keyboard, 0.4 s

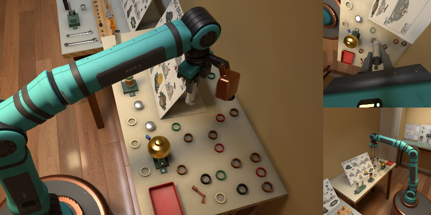R 96 696 583, 1 100 0, 63 0 77, 26. Camera 959, 0 81 58, 100 0 0

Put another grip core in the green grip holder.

> a53 r1 w78 q12 x26
